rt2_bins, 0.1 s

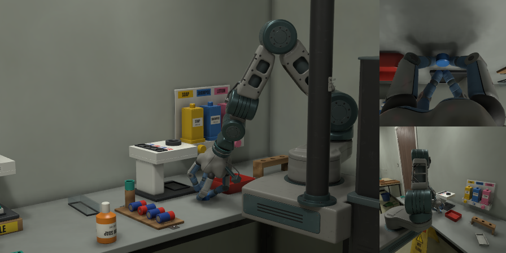R 463 20 30, 54 -2 -84, 63 68 38, 25, tips 0 -32 157, 32 0 157, 0 12 153, -12 0 153. Base. Camera -803 1274 528, 71 -68 -16, -69 -72 -1

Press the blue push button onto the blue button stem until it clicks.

0 128 127 131 128 127 128 243 128 132 126 122 128 125 128 123 125 133 128 125 128 128 128
